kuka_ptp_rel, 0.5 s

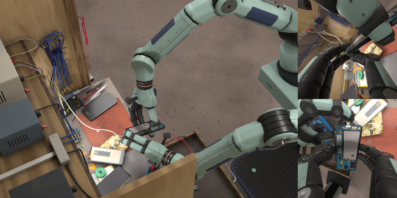R joints -4 47 -24 85 18 50 36, 717 -251 130, 21 35 -91, 16 -93 -33, 63, tips 0 -45 176, 15 41 178, -15 41 178. L joints -18 80 -10 67 103 60 -143, 804 -230 146, 47 -88 -13, -44 -10 -89, 0, tips 0 7 175, 15 -8 178, -15 0 175. Torso joints 533. Camera 1133 664 1650, -26 -54 -80, -88 47 -3

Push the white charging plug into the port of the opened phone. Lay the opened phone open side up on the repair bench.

R: GRIP(48.2)
L: PTP_REL {A1 -0.06, A2 -0.61, A3 0.49, A4 2.60, A5 1.09, A6 0.74, A7 -2.71}
